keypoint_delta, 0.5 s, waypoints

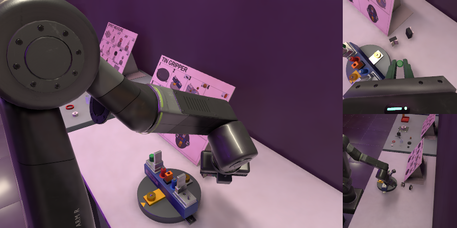R 131 492 511, 5 83 56, 100 -1 -9, 17. Base. Camera 613, 0 51 86, 100 0 0

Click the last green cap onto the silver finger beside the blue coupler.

R408499444538495504503495501 B500500500
